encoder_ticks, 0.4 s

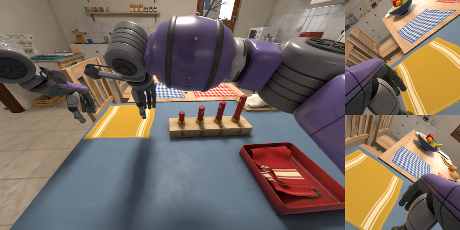R joints 143 10 -87 92 -115 90 -98, 588 74 113, 1 0 -100, 100 -2 1, 41, tips 15 19 125, 21 75 126, 4 75 126, -13 75 122. L joints 143 66 -89 109 74 -73 44, 588 274 102, 0 0 -100, -100 2 0, 40, tips 15 -19 125, 21 -74 125, 4 -74 126, -13 -75 122. Torso joints 200. Base. Camera 235 -4 335, 82 -4 -57, -5 -100 0
3672,2163,1054,3090,744,3069,934,41,15,19,125,21,75,126,4,75,126,-13,75,122,3674,2798,1032,3284,2892,1221,2548,40,15,-19,125,21,-74,125,4,-74,126,-13,-75,122,200,0,0,2048

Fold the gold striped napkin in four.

3657,2131,1043,2996,730,3029,883,52,15,13,125,21,80,126,4,80,125,-13,81,122,3653,2750,1034,3201,2888,1243,2517,52,15,-14,125,21,-80,125,4,-80,126,-13,-80,122,200,0,0,2048
